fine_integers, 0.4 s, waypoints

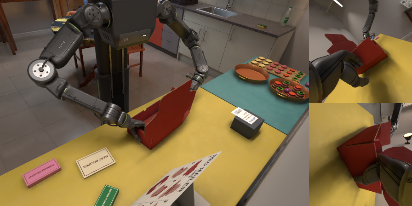R 440 -199 23, 55 6 -83, -10 100 0, 7, tips 12 27 106, 18 47 106, 3 46 106, -11 46 103, -24 46 92. L 395 141 75, 13 -50 -86, -22 83 -51, 36, tips 13 -15 104, 18 -64 105, 3 -64 105, -11 -65 102, -24 -66 92. Base. Camera 915 -618 718, -56 57 -61, 66 74 8
44050,-19881,2289,-1267,25492,384,668,1243,2700,10565,1809,4651,10590,304,4604,10640,-1057,4616,10256,-2376,4626,9206,39502,14093,7541,-3785,29424,-8125,3647,1280,-1491,10431,1777,-6408,10527,326,-6387,10501,-1072,-6461,10234,-2351,-6585,9206,0,0,0

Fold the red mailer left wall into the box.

44050,-19881,1689,-1343,25311,474,0,1847,6797,8220,1617,2606,9525,426,3496,9932,-974,3889,9978,-2276,4226,9206,40560,7778,9541,-2492,29516,-9130,3668,1291,-1460,10435,1775,-6427,10529,329,-6408,10506,-1074,-6443,10231,-2343,-6623,9208,4,-13,-7
